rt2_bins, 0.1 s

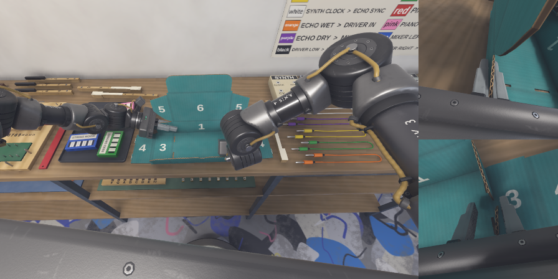R 510 -26 32, 65 11 -76, 14 -99 -3, 36. L 555 198 35, 14 -93 -34, -99 -14 -1, 3. Base. Head 7 55. Camera 120 9 600, 57 7 -82, 12 -99 0

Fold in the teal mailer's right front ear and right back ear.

0 132 129 128 126 130 128 175 128 128 128 128 128 128 254 128 128 128 128 128
